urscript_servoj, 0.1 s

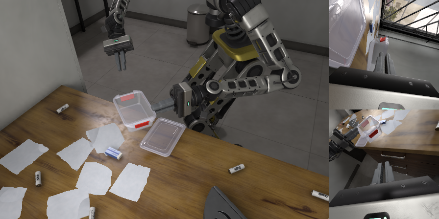R joints 85 19 -103 84 -55 25 -32, 487 115 446, 9 83 -55, 95 -24 -21, 8. L joints -32 32 17 123 152 13 154, 429 399 448, 99 12 -2, 2 1 100, 6. Torso joints 298. Camera 573 1011 1007, -20 -72 -67, -95 30 -3
servoj([1.4823, 0.3391, -1.7977, 1.4688, -0.9576, 0.4298, -0.5541]) # right
rq_move(236) # right
servoj([-0.5607, 0.5633, 0.3016, 2.1470, 2.6535, 0.2210, 2.6902]) # left
rq_move(241) # left
set_torso([0.298])

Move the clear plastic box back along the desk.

servoj([1.4622, 0.3252, -1.8395, 1.4854, -0.9460, 0.2997, -0.4323]) # right
rq_move(230) # right
servoj([-0.5589, 0.4703, 0.3551, 2.1662, 2.6131, 0.2956, 2.6696]) # left
rq_move(254) # left
